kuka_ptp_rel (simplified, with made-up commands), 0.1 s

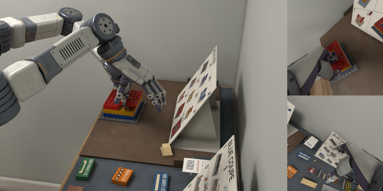R joints 106 26 -86 90 -109 85 -116, 622 -65 1223, 0 0 -100, 100 0 0, 96, tips 15 -12 123, 21 106 124, 4 106 125, -13 107 122, -28 104 102. L joints 82 66 -99 108 54 -101 133, 482 429 961, 0 0 -100, -4 -100 0, 15, tips 16 -26 124, 15 -67 125, 6 -45 63, -10 -43 56, -22 -42 51. Torso joints 763. Base. Camera 788 -1029 1742, -14 88 -45, 99 17 2

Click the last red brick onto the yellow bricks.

L: PTP_REL {A1 -0.11, A2 -0.02, A3 -0.04, A4 -0.06, A5 -0.08, A6 0.12, A7 0.04}
L: GRIP(0.1)
L: SET_thumb({thumb_x 0.8, thumb_y 0.8, thumb_z 0.9})
